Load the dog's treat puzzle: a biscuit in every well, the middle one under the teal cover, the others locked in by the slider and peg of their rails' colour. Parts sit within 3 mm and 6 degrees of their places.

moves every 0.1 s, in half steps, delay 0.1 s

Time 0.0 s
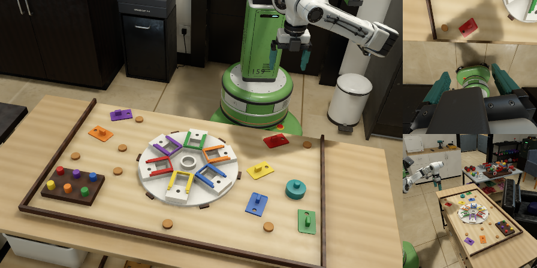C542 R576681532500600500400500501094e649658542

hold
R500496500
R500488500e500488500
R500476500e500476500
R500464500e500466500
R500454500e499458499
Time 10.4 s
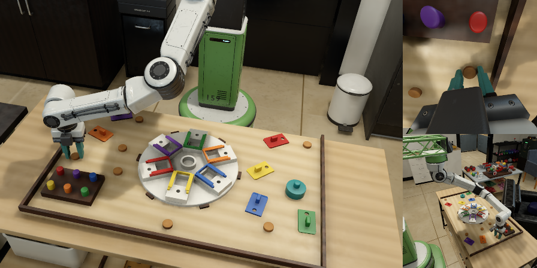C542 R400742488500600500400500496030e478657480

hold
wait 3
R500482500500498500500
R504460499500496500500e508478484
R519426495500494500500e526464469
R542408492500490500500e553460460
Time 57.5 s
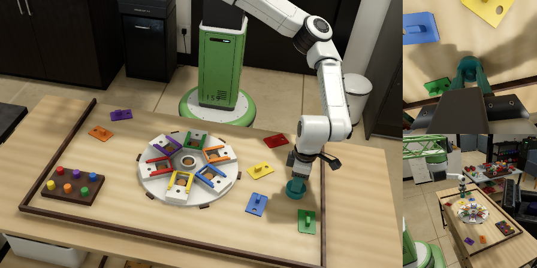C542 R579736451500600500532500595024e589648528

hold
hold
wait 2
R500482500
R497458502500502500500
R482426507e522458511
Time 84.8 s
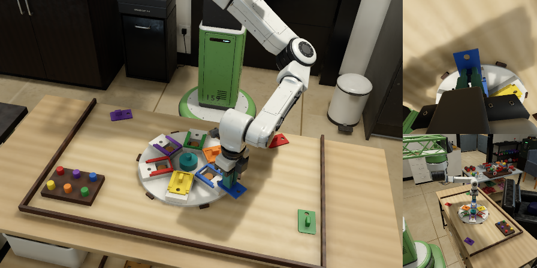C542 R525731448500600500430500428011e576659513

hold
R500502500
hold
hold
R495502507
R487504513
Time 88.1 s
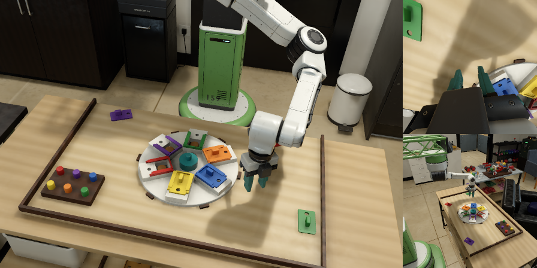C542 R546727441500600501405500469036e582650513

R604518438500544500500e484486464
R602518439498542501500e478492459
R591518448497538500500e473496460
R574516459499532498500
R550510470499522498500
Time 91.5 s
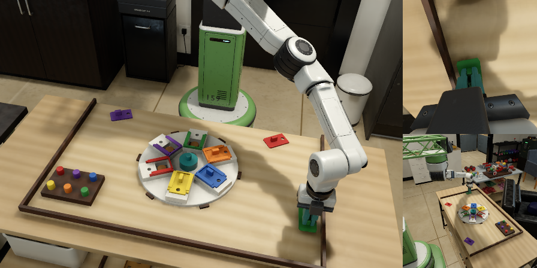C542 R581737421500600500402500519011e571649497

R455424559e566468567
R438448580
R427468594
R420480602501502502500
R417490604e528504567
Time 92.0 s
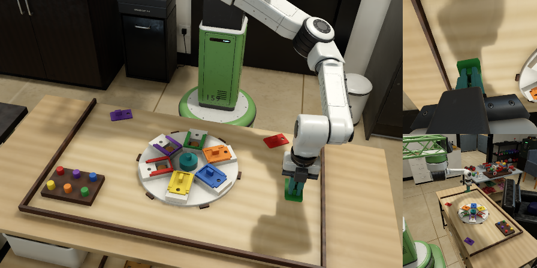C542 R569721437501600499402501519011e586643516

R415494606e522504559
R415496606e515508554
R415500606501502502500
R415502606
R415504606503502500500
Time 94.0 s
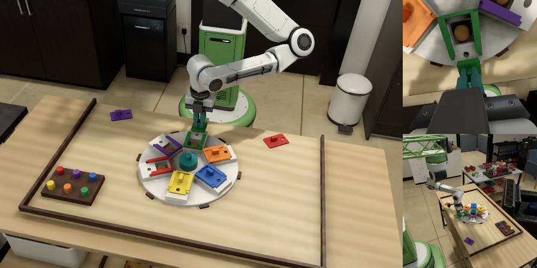C542 R504733519500600500403500523011e583665545

R498504484
R494504474
R491500466
R489500457
R489500450500500500500
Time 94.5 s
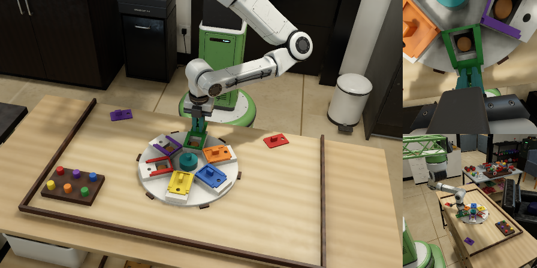C542 R503734512500600500403500523011e581667542

R489498450
R490498455
R491500466
R493500475500500500510
R497500487500500500508
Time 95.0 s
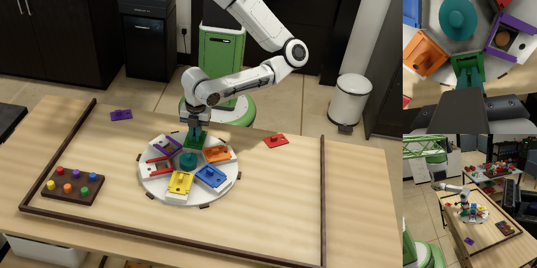C542 R500734501500600500403500523011e577670534

hold
R500498500
hold
hold
R500500500
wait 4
R500480500
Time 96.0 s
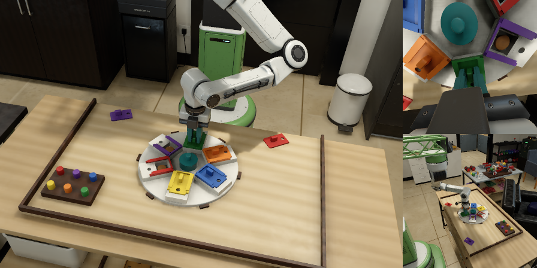C542 R500734500500600500403500523019e576671533

R503460500500498500517
R512450503500484500500
R528456503500466500500
R560474508500440500500
R591494512500418500500
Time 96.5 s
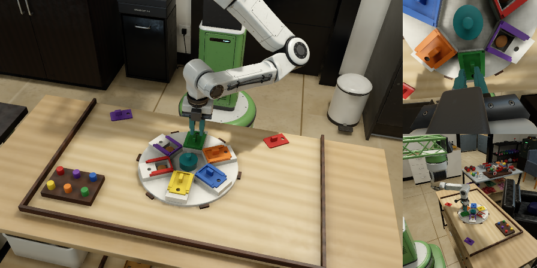C542 R503725500500600500401500511025e578669536

R606506515500408500500
R606514515500406500500e499496636
R606518515500406500500e483502626
R608518514502408499500e473504611
R608518514502408499500
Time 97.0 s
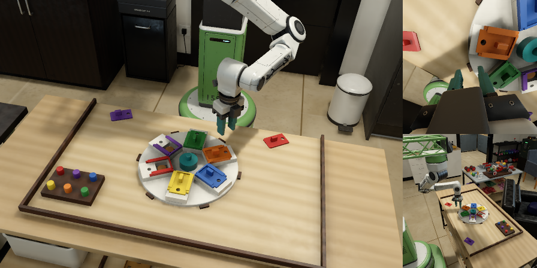C542 R529726504499600500424499435036e580668570

R605520513500406500500
R605520513499406498500
R604518515500410497500
R591518512500420500500
R576516509500434500500
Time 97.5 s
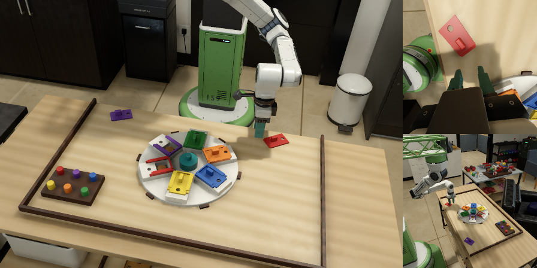C542 R558731507500600500500500400036e569671590

R553510506499454498500
R532506505500472497500
R515502503
R503500500500498500500
R500498500500500500500
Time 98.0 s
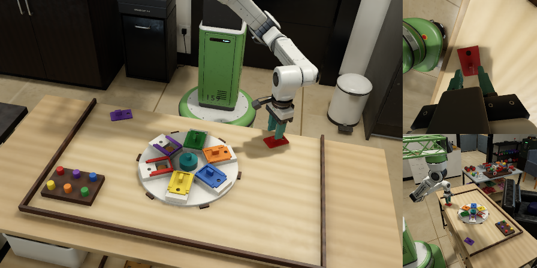C542 R570734509500600500538500408036e564675592

hold
R500502500
R499516496
R499530493
R498532494
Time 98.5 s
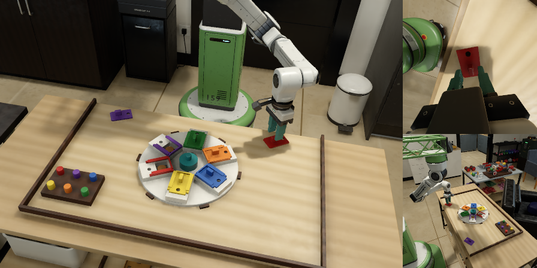C542 R571736509500600500538500408036e564675592

R499526498
R500516500
R500508500
hold
hold
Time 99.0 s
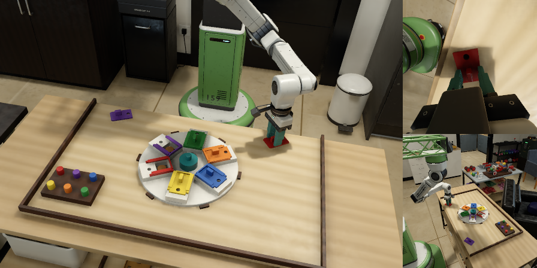C542 R570741508500600500538500408036e563677591

R500500500500500500464
hold
hold
hold
hold
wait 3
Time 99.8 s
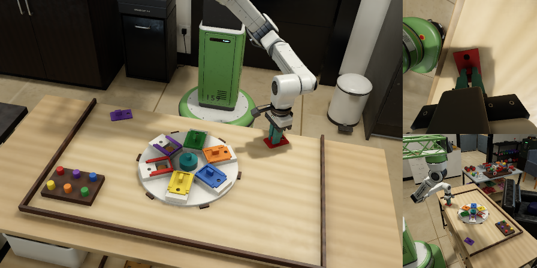C542 R570741508500600500538500408011e563677591

hold
hold
R498482501
R496460501500504500500
R481432492500520500500
R458412482500542500500e559456481
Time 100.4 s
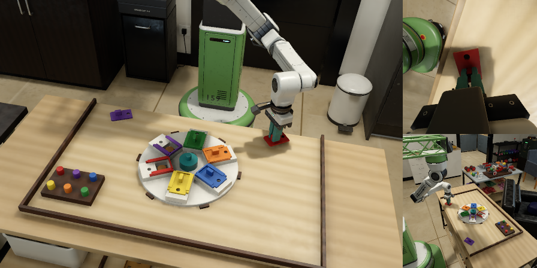C542 R570737508500600500537500407011e563676591

R424424471500568500500e580444456
R398448461500586500500e572456430
R381470457501594502500
R378482456501596502500
R379490453500598500500
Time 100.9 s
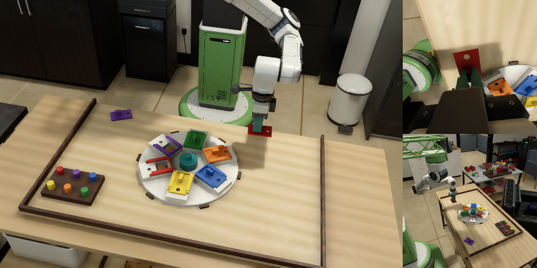C542 R549721500500600500475500403011e580666577

R379494453498598501500
R377498455500596503500
R377500455501596502500
R377502455500596500500
R377504455498596501500
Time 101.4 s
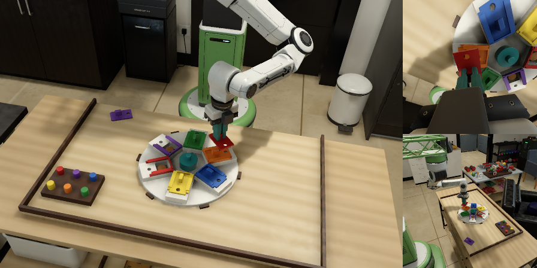C542 R516720488500600501408500460011e581666539

R375504456498596501500e437486351
R377506455498596501500
R376508453498596501500
R376510453500598503500
R379514453500598500500
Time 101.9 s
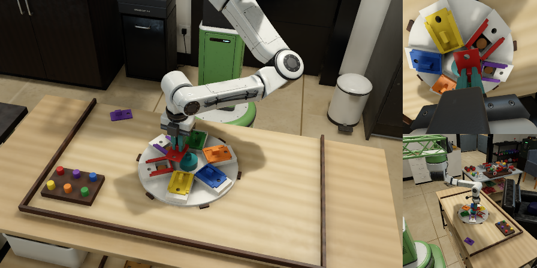C542 R484721476500600500411500546011e562663500

R383520455498592501500
R402532463500576503500e406494447
R428542470500556503500
R461540483498530501500
R487532493
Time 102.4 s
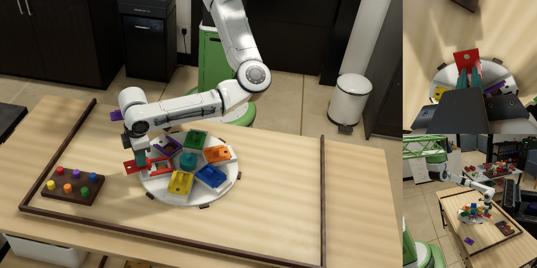C542 R456729466500600501467499594011e536660481

R500518497
hold
hold
hold
R508502504
R517504505
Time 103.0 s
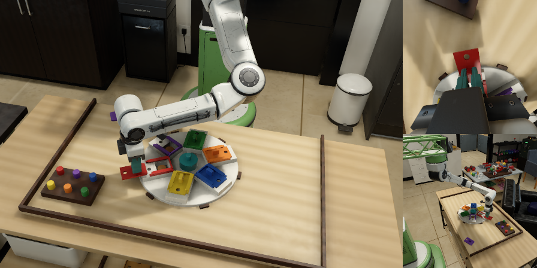C542 R454733465500600500471500596011e534661481

R527504509
R534500511
R544498514
R548498515
R550500514
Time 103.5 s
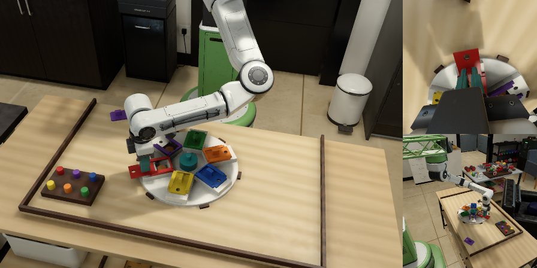C542 R462734467500600500471500596011e542661484

R546500512
R534498511
R525498509500500500510
R514500504500500500508
hold
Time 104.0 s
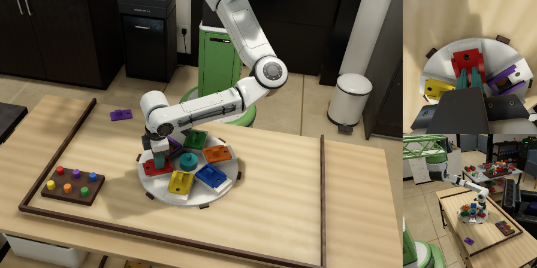C542 R472734471500600500471500596011e552661489

hold
hold
hold
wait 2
R500478500
R498458501500500500517
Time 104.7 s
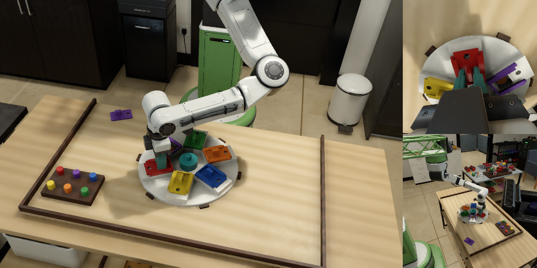C542 R473734471500600500471500596019e552661490

R490450513e500478484
R479456532
R461474564
R444494593
R435508608500502500500
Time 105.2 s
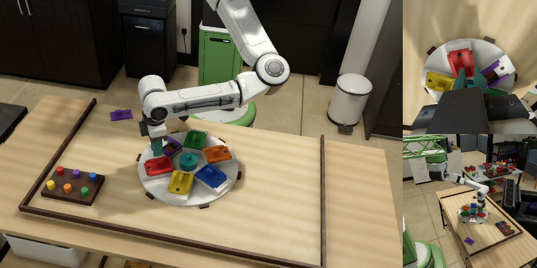C542 R468724478500600500471500596023e550658487

R434514609
R434516609
R433518609500502500500
R435518608
R435518608
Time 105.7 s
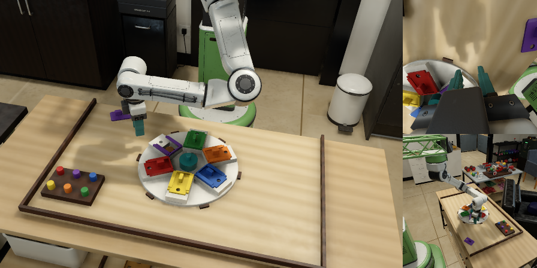C542 R451727507500600500472500596036e531671488

R435520608
R437520604500502500500e408544535
R444516593e418534535
R454514577
R468510553
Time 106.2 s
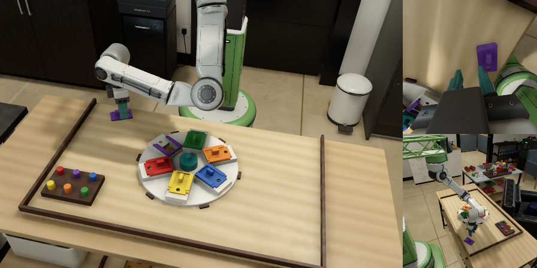C542 R434732534500600500473500596036e507683496

R479506532
R490502516
hold
hold
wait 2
R497516500500502500500
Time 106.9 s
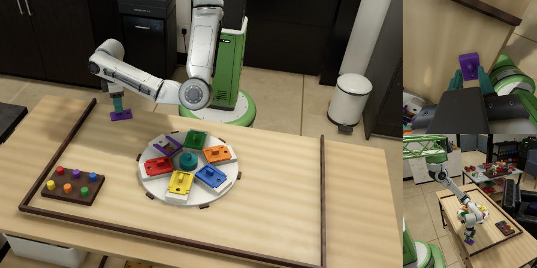C542 R429734542500600500473500596036e500686501

R494530499
R494532499
R498526501
R501518502
R500508500
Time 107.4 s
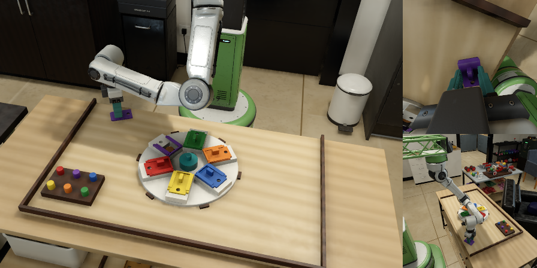C542 R428740542500600500474500597036e501687502

hold
hold
R500500500501500502464
hold
hold
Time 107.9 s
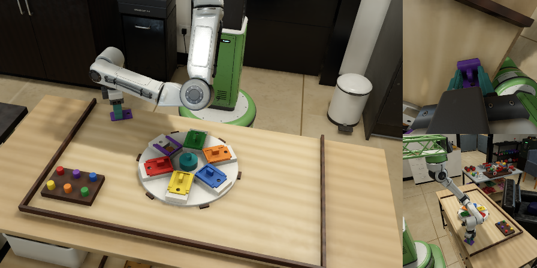C542 R428741542499600500474500597036e501687502

hold
hold
hold
hold
hold
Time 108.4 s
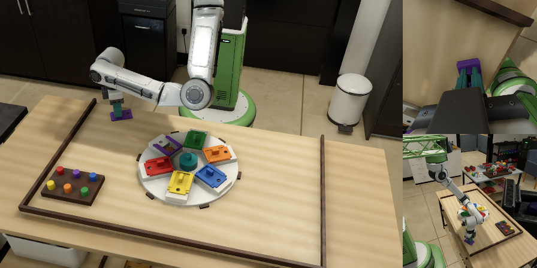C542 R428741542499600500474500597011e502687502

hold
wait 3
R500488500
R500474500500498500500
R505450496500480500500
R511432488500460500500e500494490
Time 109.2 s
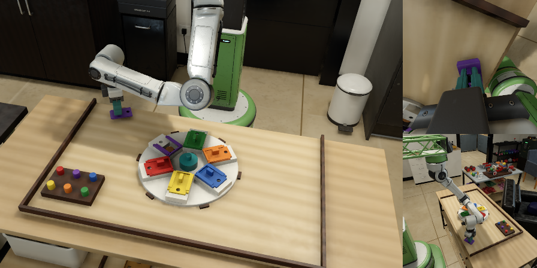C542 R428738542499600500472500596011e501687502

R527434473500434500500e509472460
R542448456500414497500e525450434
R553468445502406499500e544438427
R560482440502404499500e565446443
R563492437502404499500e589478483
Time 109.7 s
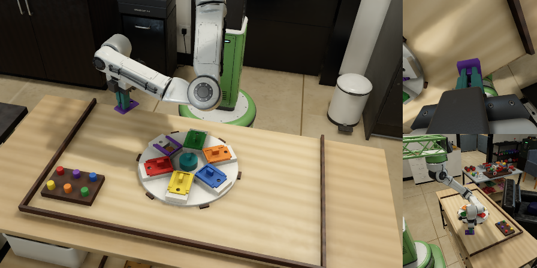C542 R438724532499600500417500556011e507678491

R563498437500404500500e594486499
R561504439499404498500e595494514
R561506439499404498500e597506532
R562512440502404499500e595516552
R558516441500408500500e586518560
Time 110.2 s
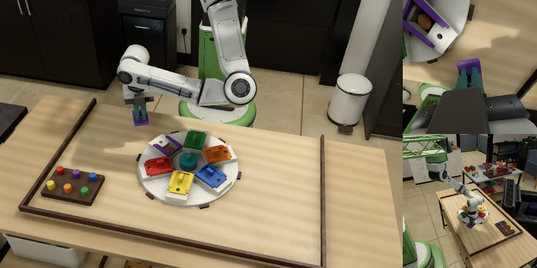C542 R455725515500600500404500471011e532674492

R547526453500424500500e562516555
R532534469499446498500
R518532483499470498500
R505522493
R499512498
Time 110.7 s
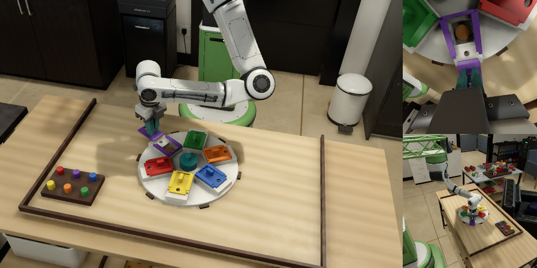C542 R464732506500600500432500427011e547678504

hold
hold
hold
R508502497
R513504490
R519502482
